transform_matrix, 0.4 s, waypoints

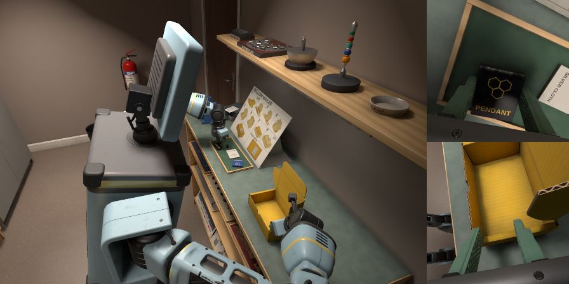R 448 -129 76, 2 63 -78, 100 -3 0, 44. L 429 507 21, 8 2 -100, 21 -98 0, 57. Base. Camera 79 -664 848, 21 81 -55, 96 -27 -3
right matrix: 0.027 0.999 0.019 0.448 0.779 -0.033 0.627 -0.129 0.627 -0.002 -0.779 0.076; gripper: 0.044
left matrix: 0.975 0.205 0.082 0.429 0.204 -0.979 0.021 0.507 0.085 -0.004 -0.996 0.021; gripper: 0.057
base: 0.000 0.000 0.000

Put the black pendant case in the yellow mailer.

right matrix: 0.033 0.999 0.013 0.447 0.785 -0.034 0.618 -0.129 0.618 -0.011 -0.786 0.068
left matrix: 0.975 0.205 0.081 0.430 0.204 -0.979 0.022 0.506 0.084 -0.005 -0.996 0.046; gripper: 0.047
base: 0.000 0.000 -0.001
